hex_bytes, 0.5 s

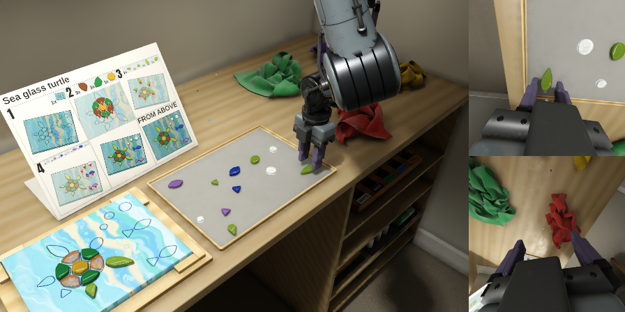R 336 454 1191, 0 100 0, 95 0 -30, 94. L 190 669 860, 0 100 0, -61 0 79, 36. Base. Camera 708, 0 61 80, 100 1 0

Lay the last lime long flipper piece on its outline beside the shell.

8008008008008008000008027FE8DC800800800E85800800800
